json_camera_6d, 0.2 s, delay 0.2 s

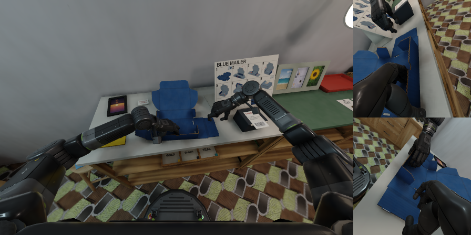R 218 17 649, -7 65 76, -100 0 -9, 26, tips 16 20 106, 15 79 116, 6 43 74, -10 40 66, -21 39 59. L -43 105 623, -5 65 76, -88 33 -34, 76, tips 16 -1 124, 21 -91 125, 4 -92 125, -12 -94 122, -28 -95 107. Base. Head 0 48. Camera 1385, 0 -64 -77
{"right": {"position": [0.218, 0.017, 0.649], "rotation": [0.058, 0.763, -0.643, -0.996, 0.001, -0.089], "gripper": 0.026, "thumb": [0.016, 0.020, 0.106], "index": [0.015, 0.079, 0.116], "middle": [0.006, 0.043, 0.074], "ring": [-0.010, 0.040, 0.066], "little": [-0.021, 0.039, 0.059]}, "left": {"position": [-0.043, 0.105, 0.623], "rotation": [0.472, 0.682, -0.559, -0.880, 0.331, -0.340], "gripper": 0.076, "thumb": [0.016, -0.001, 0.124], "index": [0.021, -0.091, 0.125], "middle": [0.004, -0.092, 0.125], "ring": [-0.012, -0.094, 0.122], "little": [-0.028, -0.095, 0.107]}, "base": [0.000, 0.000, 0.000], "head": [0.002, 0.839]}

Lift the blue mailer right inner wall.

{"right": {"position": [0.219, 0.038, 0.679], "rotation": [0.060, 0.764, -0.642, -0.996, 0.005, -0.088], "gripper": 0.022, "thumb": [0.016, 0.017, 0.106], "index": [0.016, 0.079, 0.108], "middle": [0.006, 0.044, 0.075], "ring": [-0.010, 0.041, 0.067], "little": [-0.021, 0.039, 0.060]}, "left": {"position": [-0.045, 0.111, 0.628], "rotation": [0.469, 0.680, -0.563, -0.880, 0.306, -0.363], "gripper": 0.077, "thumb": [0.015, -0.002, 0.124], "index": [0.021, -0.093, 0.125], "middle": [0.004, -0.093, 0.126], "ring": [-0.012, -0.094, 0.122], "little": [-0.028, -0.095, 0.107]}, "base": [0.000, 0.000, 0.000], "head": [0.003, 0.838]}
